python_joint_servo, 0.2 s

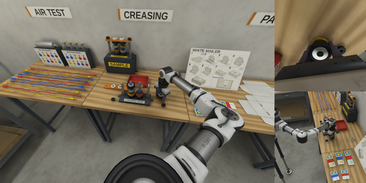R joints 53 85 -93 88 85 -87 -99, 796 -87 866, 0 0 -100, -72 -69 0, 56. Torso joints 661. Base. Head 8 45. Camera 250 11 1455, 70 10 -71, 14 -99 0
arm.servo_j([0.931, 1.487, -1.617, 1.543, 1.491, -1.521, -1.722])
arm.gripper.move(0.056)
torso.move(0.661)
base.move(0.000, 0.000, 0.000)
head.move(0.138, 0.785)

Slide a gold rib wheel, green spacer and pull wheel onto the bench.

arm.servo_j([0.933, 1.487, -1.617, 1.546, 1.489, -1.519, -1.721])
arm.gripper.move(0.066)
